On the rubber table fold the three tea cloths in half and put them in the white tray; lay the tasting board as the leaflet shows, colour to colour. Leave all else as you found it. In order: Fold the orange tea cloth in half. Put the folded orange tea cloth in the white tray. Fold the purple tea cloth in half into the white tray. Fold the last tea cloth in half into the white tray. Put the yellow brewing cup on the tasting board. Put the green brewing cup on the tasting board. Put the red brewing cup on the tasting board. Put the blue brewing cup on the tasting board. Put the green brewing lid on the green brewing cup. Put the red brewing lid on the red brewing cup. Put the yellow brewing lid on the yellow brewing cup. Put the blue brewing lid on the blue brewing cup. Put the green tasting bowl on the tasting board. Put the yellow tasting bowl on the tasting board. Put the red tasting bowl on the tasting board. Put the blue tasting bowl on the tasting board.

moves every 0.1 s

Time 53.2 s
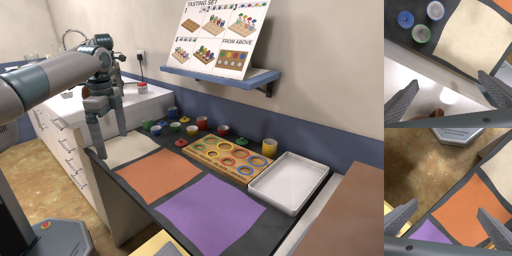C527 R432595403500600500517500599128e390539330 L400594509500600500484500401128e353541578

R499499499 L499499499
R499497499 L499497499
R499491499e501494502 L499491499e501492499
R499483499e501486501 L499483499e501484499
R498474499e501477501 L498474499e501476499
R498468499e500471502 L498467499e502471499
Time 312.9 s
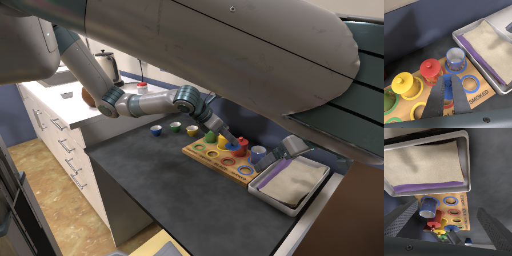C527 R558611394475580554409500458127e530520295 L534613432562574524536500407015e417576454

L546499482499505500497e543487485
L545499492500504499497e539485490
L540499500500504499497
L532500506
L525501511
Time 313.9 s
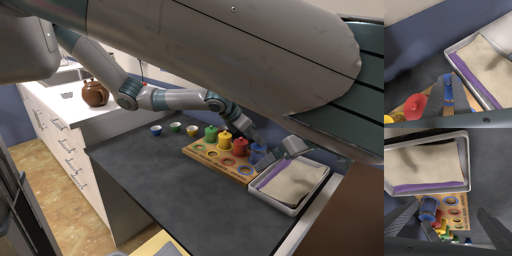C527 R558611394475580554409500458127e530520295 L559615433564575520529500404015e436568451

L503500504500500500497
L500499502500500499497
L499499501500500500497
L498499501500500500497
L499499500500500500497
L498499500500500500497
L498502500500500500497
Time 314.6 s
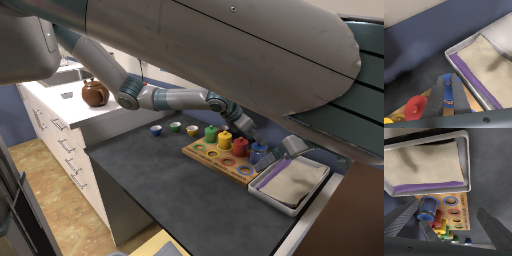C527 R558611394475580554409500458127e530520295 L560615434564574520530500404015e437567451

L497504500500500500497
L497506501500500500497
L498507501500500499497
L498506501500500499497
L499504500500500500497
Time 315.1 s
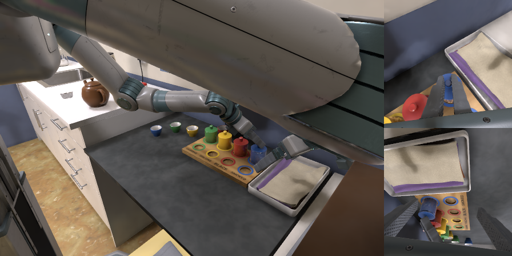C527 R558611394475580554409500458127e530520295 L560618434564574520530500404015e436568451

L499502500500500500497
L499500500500500500497
L498499501500500500497
L498499501500500500497
hold
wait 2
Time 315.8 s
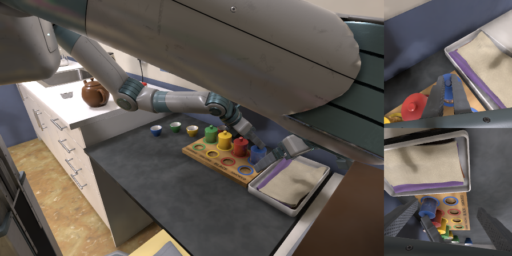C527 R558611394475580554409500458127e530520295 L559619434564574520530500404015e436568450

hold
L498499502
L498499502500500500497
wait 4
L499498500500500500497
L499498500500500500497
hold
hold
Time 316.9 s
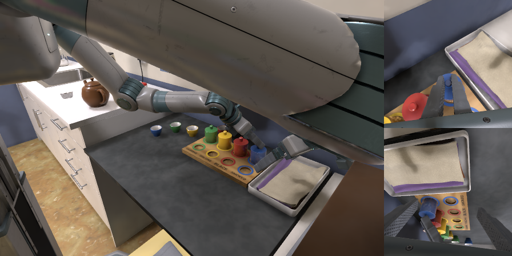C527 R558611394475580554409500458127e530520295 L559619434564575520530500404015e436568451

L499499501500500499525
hold
L498499501
L498499500500500500500
L497496499
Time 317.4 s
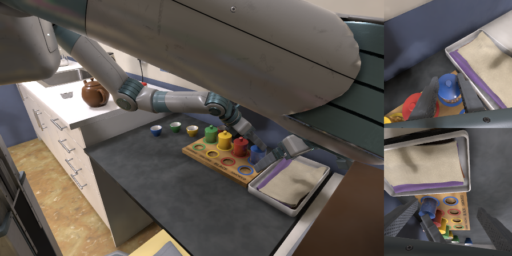C527 R558611394475580554409500458127e530520295 L559619434564574520530500404040e436568451

L496492498
L492485498
L488478497e498500507
L483477498500499500500e494501508
L477482498500498500500
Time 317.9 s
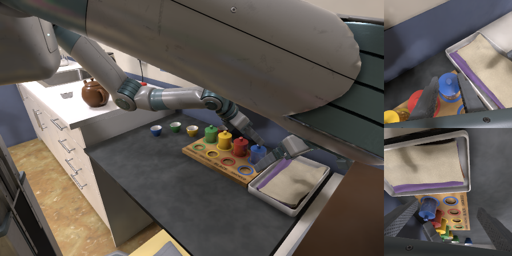C527 R558611394475580554409500458127e530520295 L556612433564574520530500405040e434569453

L468490503499497501500
L458496509499496501500
L450499517499495501500
L443501523499494501500
L442501528500494501500e455511522
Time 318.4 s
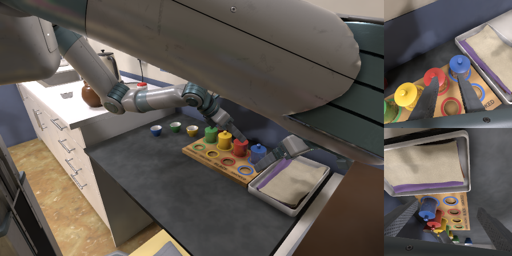C527 R558611394475580554409500458127e530520295 L538611438561575523536499407040e422573457

L444501532500494501500e456507524
L448501535500493502500e458504525
L452502537499493502500
L455503538499493502500
L456503539499493502500
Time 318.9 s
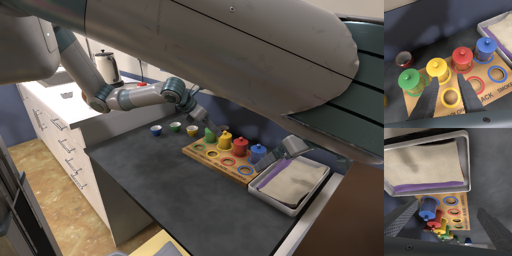C527 R558611394475580554409500458127e530520295 L519612450558577527543499410040e404576466

L456503540499492502500
L456504541499492501500e463495523
L457505541499492501500
L457505542500493501500
L458506541500493502500
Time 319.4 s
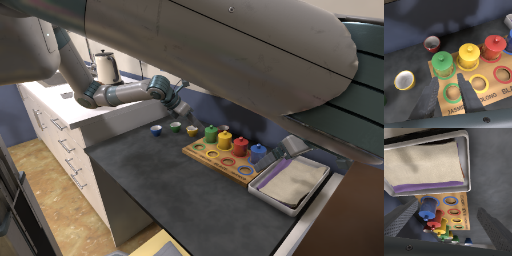C527 R558611394475580554409500458127e530520295 L500614468553578532553499415040e387574475

L458507541500493502500
L459507541499492502500
L460507542499492502500e466485521
L462508543499493501500e467483522
L464509544499493501500e469482522
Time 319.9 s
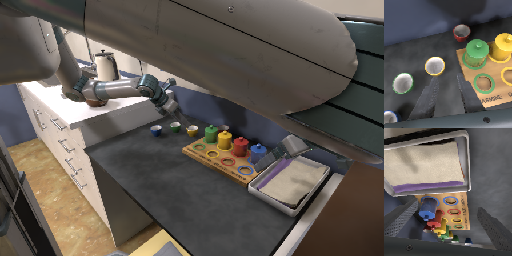C527 R558611394475580554409500458127e530520295 L484618485548580536562499421040e372569483

L466510545500493501500e472482520
L469511545500493502500e476483518
L473511543500494502500
L477510539499495501500
L480509534499495501500
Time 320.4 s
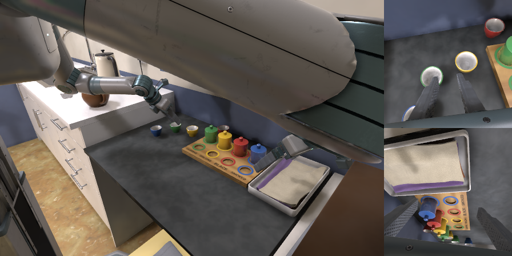C527 R558611395475580554409500458127e530520295 L474622501543581539568500426040e361562490

L483508529
L487506523500497501500
L490504517
L493502511500498500500
hold
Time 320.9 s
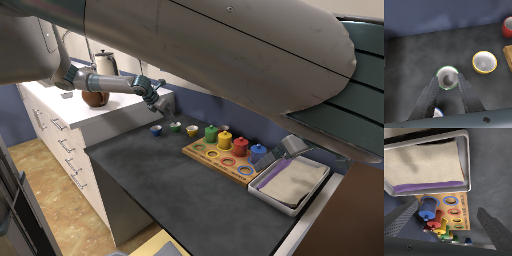C527 R558611395475580554409500458127e530520295 L469625510541582540570500429040e357558493

L498500502500499500500
hold
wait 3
L500499499
L500499498
hold
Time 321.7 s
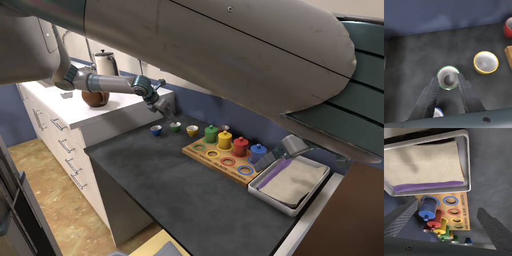C527 R558611395475580554409500458127e530520295 L469625511540582541571500430040e357558493

L500499498
hold
hold
hold
L500501500500500500536
L501503501
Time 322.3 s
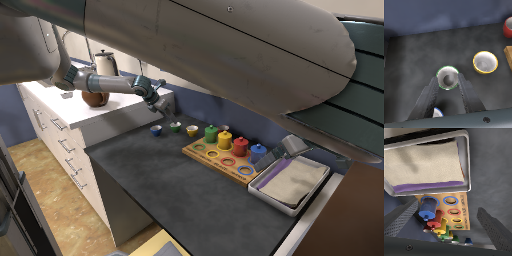C527 R558611395475580554409500458127e530520295 L469625511540582541571500430057e358559493

L502507503
L503510504
L505515505
L505517506
L506517506
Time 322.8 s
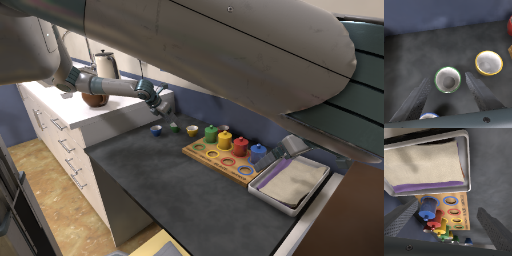C527 R558611395475580554409500458127e530520295 L471630513540582541571500430076e359560492

L505515505
L504512504
L502508502
L501504501
hold
